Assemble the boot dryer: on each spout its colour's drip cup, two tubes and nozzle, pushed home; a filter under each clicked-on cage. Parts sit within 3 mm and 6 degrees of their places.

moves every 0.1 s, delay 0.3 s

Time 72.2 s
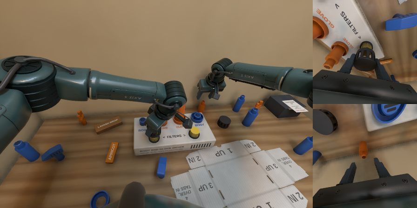C541 R560615394497594534401500490053e596546311 L496611338473594521438500422054e440538307 E492541

R500533499 L500514500
R500531500 L500513500
R500523500 L500512500
R500513500500500500473 L500510500
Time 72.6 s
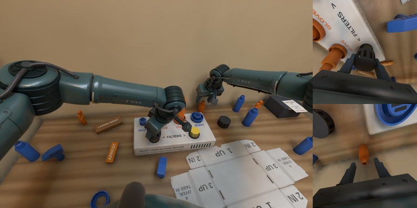C541 R560623394497594534400500490053e595549312 L496616338473594521438500422054e441541308 E492541

R500506500 L500510499
L500510500
L500510500
L500513500
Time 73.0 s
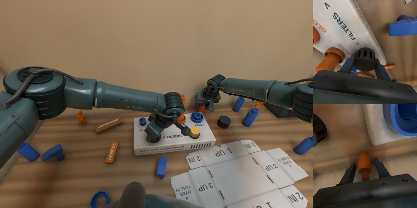C541 R560633394497594534400500490053e592554313 L496621338473594521438500422054e442544308 E492541

L500515500
L500517500
L500518500
R500502502500500500493
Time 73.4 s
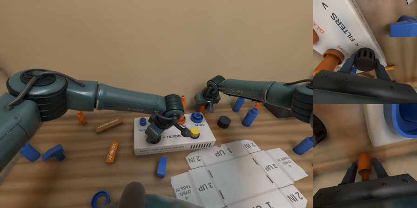C541 R560633395497594534400500490043e592555313 L496622338473594522438500422054e442545308 E492541

hold
hold
hold
hold
R501502502
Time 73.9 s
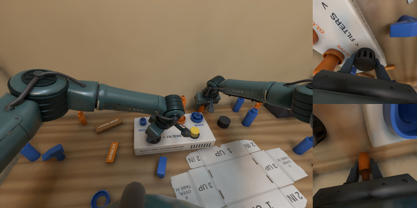C541 R560633395496594535400500490030e592555314 L496622338473594522438500422054e443545309 E492541

R502503503
R501504503
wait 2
L500511500
L500505500
L500501500
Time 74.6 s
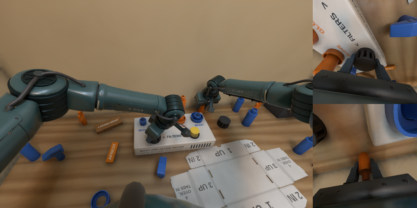C541 R560633396497594535400500490030e592555314 L496622339473594522438500422054e443545309 E492541

L500498500
L500497500
hold
hold
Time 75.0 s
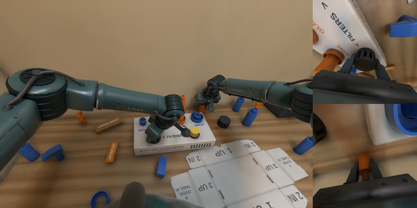C541 R560633395496594534400499490030e592555313 L496622338473594522438500422054e442544308 E492541

L500497500499500500515
hold
hold
hold
hold
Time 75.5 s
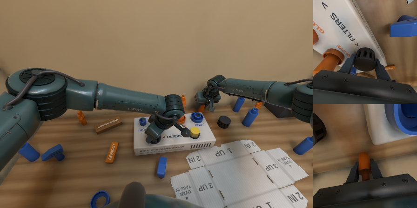C541 R560633395496594534400500490030e592555313 L495621338473594522438500422060e442544308 E492541

hold
R500499501 L500499500
R499491501 L500496500
R492479501 L500488500501500500500
R481468498 L498476498501499500500
R470465494 L492471490500496500500
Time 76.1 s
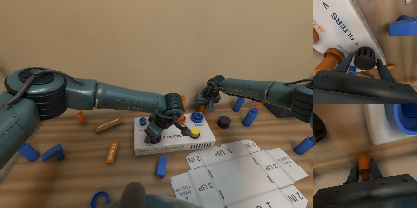C541 R560633395496594534400500490030e592554313 L496621338473594521438500422069e442544308 E492541

R462465491 L483473480500491500500
R458467488 L473483468500486500500
R457467486 L466494460500483500500
R458468484 L464508457499482500510
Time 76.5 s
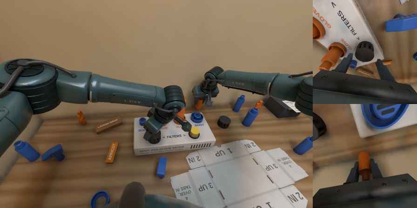C541 R553622394497594534400500490030e592549313 L494612336472594521440500420069e439539308 E492541

R459469481e487479505 L465519457499482500500
R459471478500499501500 L466526458499482500500e475511495
R460471476 L466528458500482500500
R462473473 L467528460500482500500
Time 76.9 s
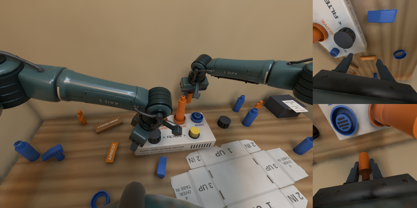C541 R536608388497594534400500490030e588542316 L481609321469594515459501409071e427535306 E492541

R462476470 L467529459499483500500
R463484468 L468527461499483500500
R466496467499499500500 L470525463500484500500
R473505472 L476521469500487500500
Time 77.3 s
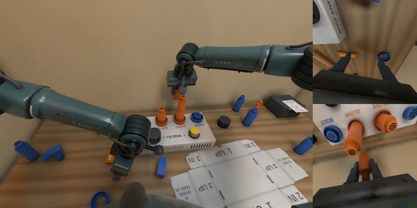C541 R519596378496594534401500489030e583534317 L467620304466594506483501401079e415541303 E492541

R483507481 L484514479500491500500
R491505489 L491508489500495500500
L496503496
L499501499
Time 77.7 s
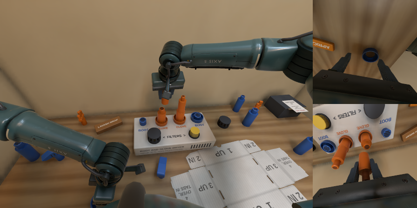C541 R506592365496594534401500489030e577530319 L455630289466594498505500400079e405548299 E492541

hold
hold
hold
hold
R500499499
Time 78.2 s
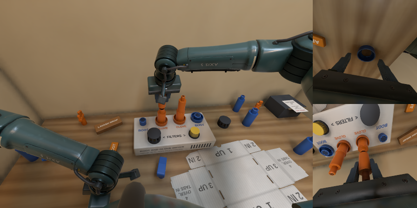C541 R503594362496594534401500488030e576531319 L452632286466594497510500400079e403550298 E492541

R499499498
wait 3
R501503499501500500500 L499505499
R501507498 L498510498
R501510498 L498510498
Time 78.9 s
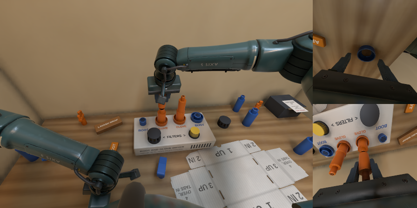C541 R503593362496594534401500488030e576531319 L452632286466594497510500400079e403550298 E492541

R501510499 L499508499
R500509500 L500508500
R500509500 L500508500
R500509500 L500505500
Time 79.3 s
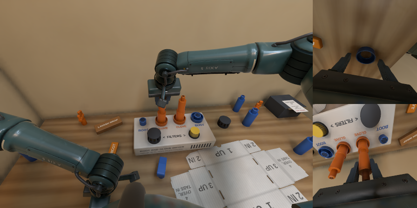C541 R503596361496594534401500488030e576532319 L452635285466594497510500400079e403551298 E492541

R500508500 L500502500
R500508500
R500508500
hold
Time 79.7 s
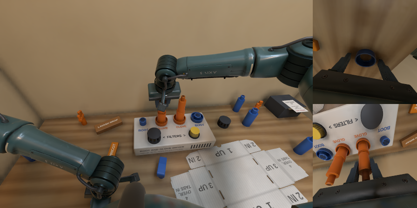C541 R503600361496594534401500488030e576533320 L452638285466594497510500400079e403553298 E492541

R500504500
L500501500499500500475
hold
hold
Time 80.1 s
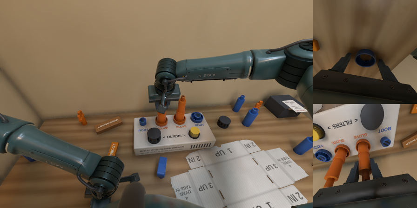C541 R503602361496594534401500488030e576535320 L452638285466594497510500400079e403553298 E492541

hold
hold
hold
hold
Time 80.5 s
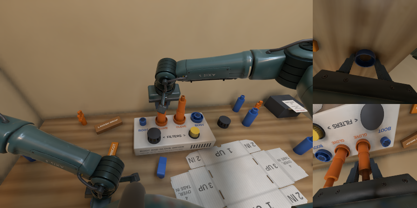C541 R503602361496594534401500488030e576535320 L452638285466594496510499400057e403554298 E492541

L500500501500500500497
hold
hold
L500500500
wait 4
R500504500500500500515
hold
hold
hold
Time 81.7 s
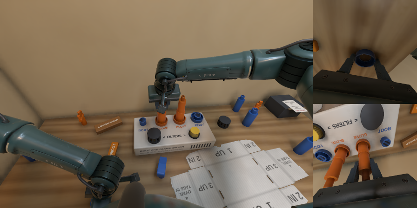C541 R503602361496594534401500488031e576535320 L452638285466594496510500400057e403554298 E492541

R500496500 L500496501
R500490501 L500489501500501500500
R500482501 L502482506500505500500
R500475500 L505479513500510500500
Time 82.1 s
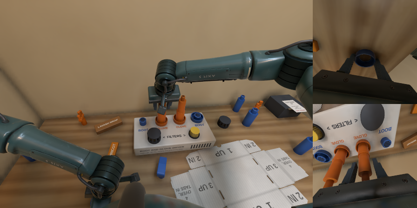C541 R503603361496594534401500488045e576535320 L452638285466594496510499400057e403553298 E492541

R502467500 L507479519500515500500
R505461500499501500500 L508483522500517500500e508481506
R515462501498503500500 L509487524500518500500
R530471503497506500500 L509488524500519500500
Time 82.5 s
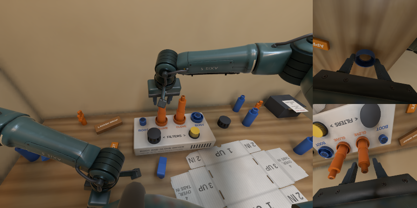C541 R503594361496594535401500488045e576532319 L453631289466594500500500400057e403549298 E492541

R545484505496509500500 L510489524500519500500
R553493505495511500500 L510490524500519500500
R555499504495512500517 L509491524500519500500
R556502505495512500500 L509491525500519500500
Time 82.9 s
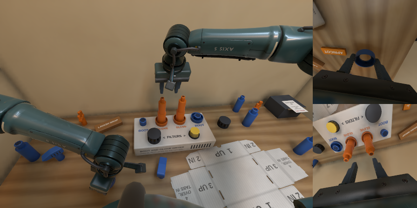C541 R512581362498595532400499494045e581526316 L457625299467594509473500404057e407542300 E492541

R556507504495511500500 L510491524500519500500
R555513505495511500500e526508483 L510492524501519500500
R553518505495511500500e523507483 L510492524501519500500
R552519505495511500500 L510492524500519500500
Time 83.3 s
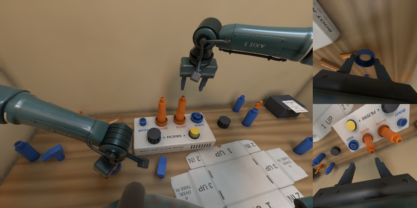C541 R535580364502597525401499511062e595527310 L461621309471594517448499414057e409538300 E492541

R552520504495511501500 L510491524500519500500
R553521504496511501500 L510492523500519500500
R552520504496510501500 L510492523500519500500
R552519504496510501500 L510493524500519500500
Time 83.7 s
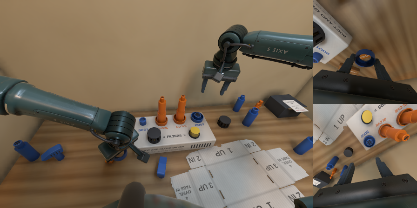C541 R557587366505598517404500527062e605530303 L465617319477594524427500432057e410534301 E492541

R551520504496511502500 L510493523500519500500
R552520504496511502500 L510493523500519500500e503494500
R552520504496511502500 L510493523500519500500
R550519504496510502500 L510493523500519500500
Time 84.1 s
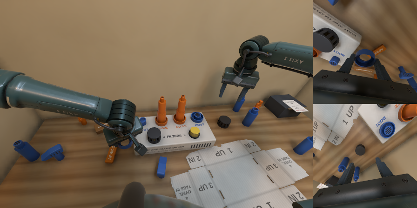C541 R579595368504599511409500541062e612536297 L469614328484594530411500454057e410532300 E492541

R549519504496510501500 L510493523500519500500
R546517504497510502500 L511494522500519500500
R538514504497508501500e494505506 L511495522501519500500
R525509503498505501500e494502507 L510497522500519500500
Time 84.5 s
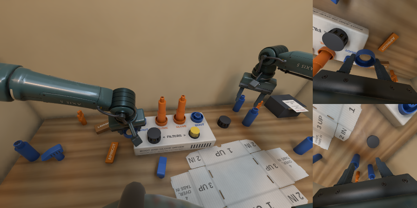C541 R600604370502600504416500555062e614540294 L474611338493594533402500480057e411530300 E492541

R513504502499503500500 L510499523500519500500
R505502500 L510503522500519500500
L510506521500519500500
R500500500 L509508519500518500500
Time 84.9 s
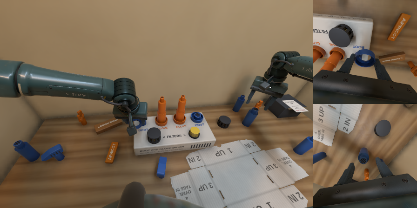C541 R614609371500600500422500563062e613542297 L478610347502594533400500508057e412531301 E492541

L508507516501514500500
L505506511501509500500
L503503506500505500500
hold
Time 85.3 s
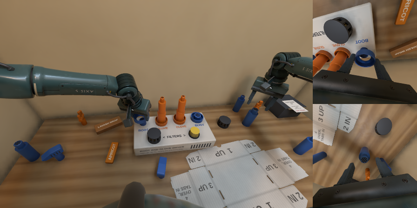C541 R615609371500600500423500563062e612543297 L482612356511594531406500533057e415535303 E492541

L500500500500501500500
hold
hold
R499506499 L501504500
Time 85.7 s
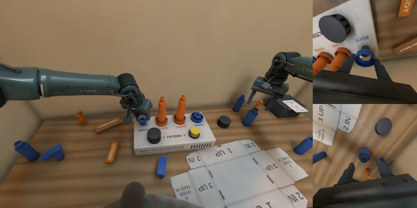C541 R615609371500600500423500563062e612543297 L484614358513594531408500539057e416537303 E492541

R499514498 L502508500
R500526498 L502510500
R501535499 L500510500
R501540500 L500510500
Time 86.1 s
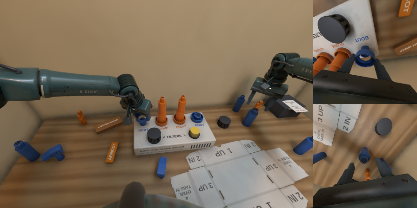C541 R614611371500600500423500563062e612543297 L484615358513594531408500540057e416537303 E492541

R500537500 L500511500
R500526500 L500511500
R500516500 L500511499
L500509500
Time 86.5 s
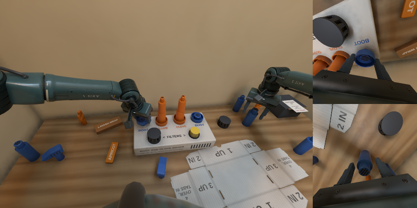C541 R615625371500600500423500563062e611548299 L484619358513594531408500540057e417540304 E492541

L500507500
L500504500
R500500500
hold
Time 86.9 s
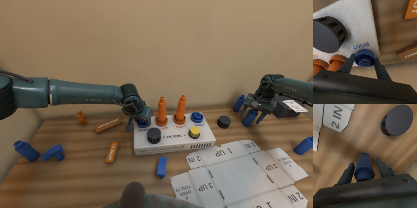C541 R615631371500600500423500563062e609552300 L484623358513594531408500540057e418542304 E492541

R500501500500500500473
hold
hold
hold
hold
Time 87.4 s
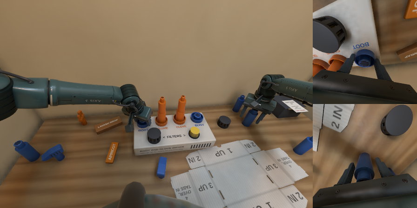C541 R614631371500600500423500563057e609552300 L484623358514594531408500540057e417543304 E492541

hold
R500500500500500500494
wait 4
L500503499499500500515
hold
hold
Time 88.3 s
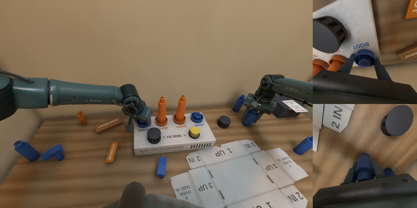C541 R614631371500600500423500563039e610552300 L484623358514594531408500540057e417543304 E492541

hold
hold
hold
R500496500 L500498500
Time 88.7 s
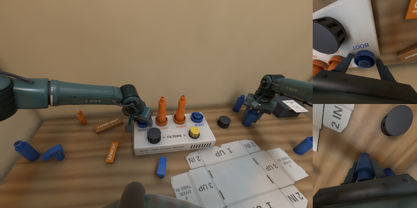C541 R614631371500600500423500563039e609552300 L484624358514594530408500540071e417543304 E492541

R499490500 L500493501
R492482500 L497484502501500500500
R481474499 L494477502501499500500
R469470498 L484474503500496500500
R461471497 L470476505500493500500
R455476497 L457482508500491500500
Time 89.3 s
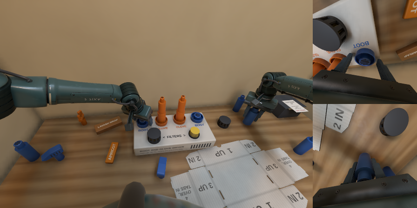C541 R613627371500600500423500563039e610550299 L484621358514594531408500540072e417541304 E492541

R452479497e496487504 L450490509500489500500e473490486
R451482497500499500500e493486507 L447497509500488500475
R450484497 L446499509500488500500
R450486497 L445500509500488500500
